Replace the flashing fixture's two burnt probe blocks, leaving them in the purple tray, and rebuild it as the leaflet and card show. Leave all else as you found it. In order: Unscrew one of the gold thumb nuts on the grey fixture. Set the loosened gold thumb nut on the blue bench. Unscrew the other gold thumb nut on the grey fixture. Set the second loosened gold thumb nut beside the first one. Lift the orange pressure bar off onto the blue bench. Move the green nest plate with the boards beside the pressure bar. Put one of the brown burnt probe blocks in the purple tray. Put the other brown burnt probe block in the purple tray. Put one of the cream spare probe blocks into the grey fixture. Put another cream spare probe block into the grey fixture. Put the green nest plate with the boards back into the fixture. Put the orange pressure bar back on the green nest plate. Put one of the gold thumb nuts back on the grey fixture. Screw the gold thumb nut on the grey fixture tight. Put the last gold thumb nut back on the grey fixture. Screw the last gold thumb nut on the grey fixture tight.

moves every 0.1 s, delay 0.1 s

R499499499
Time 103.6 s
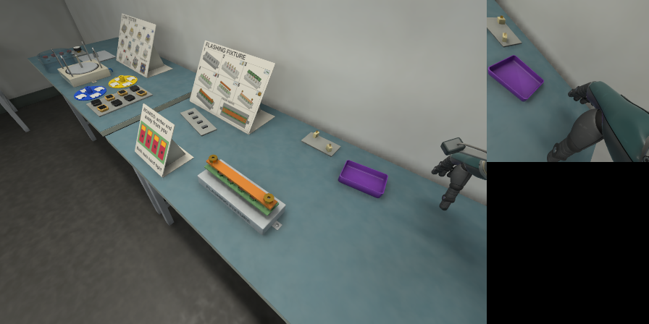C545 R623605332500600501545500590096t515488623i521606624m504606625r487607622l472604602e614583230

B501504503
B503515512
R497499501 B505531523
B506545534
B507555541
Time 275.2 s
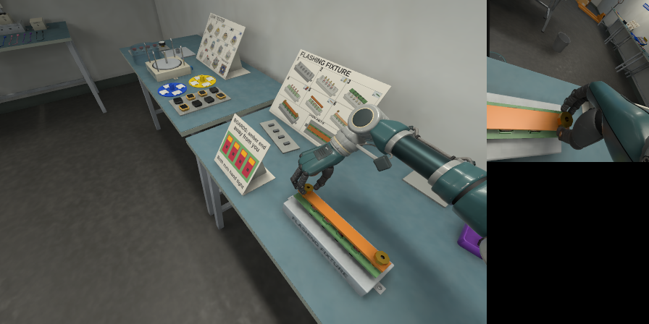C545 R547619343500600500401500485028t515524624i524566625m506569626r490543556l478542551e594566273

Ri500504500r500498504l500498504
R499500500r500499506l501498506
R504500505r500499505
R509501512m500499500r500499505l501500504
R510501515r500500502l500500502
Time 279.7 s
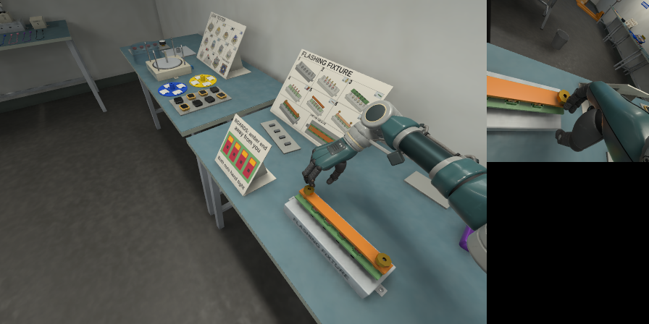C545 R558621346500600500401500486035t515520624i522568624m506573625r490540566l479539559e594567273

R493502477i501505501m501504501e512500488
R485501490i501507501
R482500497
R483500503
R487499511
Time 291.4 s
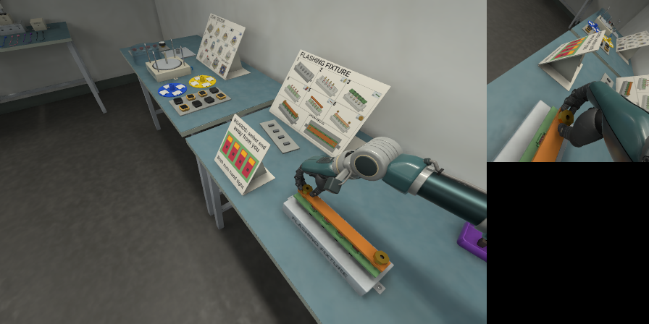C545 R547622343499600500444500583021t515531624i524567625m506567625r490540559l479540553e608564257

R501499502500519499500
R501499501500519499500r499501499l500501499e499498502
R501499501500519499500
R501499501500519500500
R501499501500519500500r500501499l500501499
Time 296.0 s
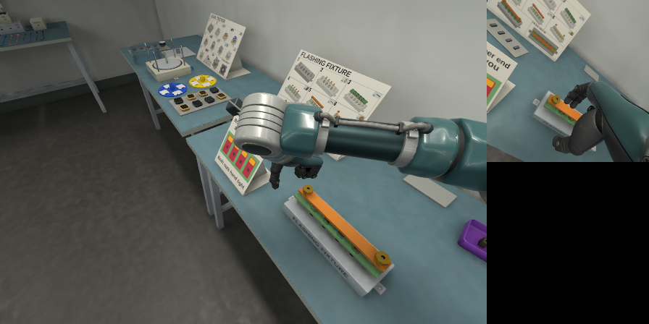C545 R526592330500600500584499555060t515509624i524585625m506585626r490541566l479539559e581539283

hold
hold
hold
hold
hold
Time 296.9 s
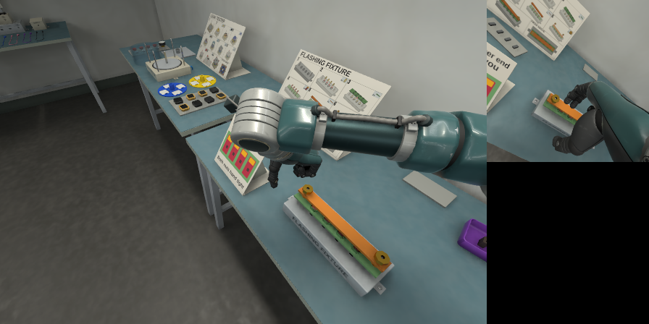C545 R526592329500600500584500554060t515509624i524585625m506585626r490541566l479539559e580539283

done
